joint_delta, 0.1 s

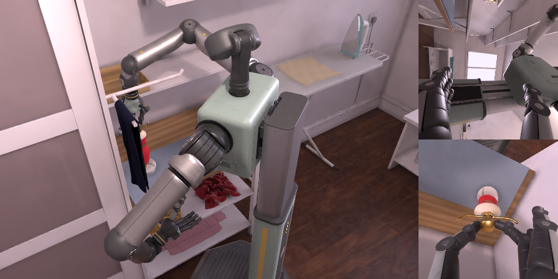R joints 113 14 -116 87 -71 23 78, 570 -72 1023, 0 0 -100, 10 99 0, 21, tips 0 -21 145, 23 84 143, 0 17 145, -23 81 144. L joints 40 57 -114 92 0 81 -156, 195 140 865, -32 -90 30, 19 26 95, 126, tips 0 76 145, 23 -74 147, 0 -74 147, -23 -74 147. Torso joints 767. Base. Camera -319 948 2004, 35 -69 -63, -90 -44 -2

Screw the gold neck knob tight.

R497499504496494498749486t500511496i500501499m500487495r500498501 L500500500499500500500500t500500500 B500500500
